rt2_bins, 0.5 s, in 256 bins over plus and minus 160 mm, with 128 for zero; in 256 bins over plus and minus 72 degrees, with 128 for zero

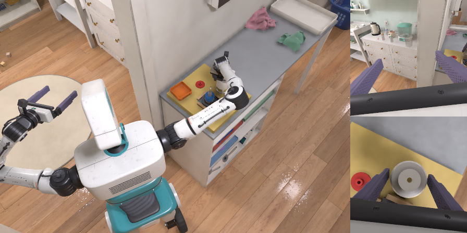R 381 -695 102, 22 -28 -94, -79 -61 0, 92. L 373 133 477, 70 -66 -29, -66 -75 9, 128. Base. Camera -515 -32 1413, 51 -20 -84, -41 -91 -4

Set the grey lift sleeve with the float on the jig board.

0 128 128 176 128 128 128 72 128 128 128 128 128 128 0 128 128 128
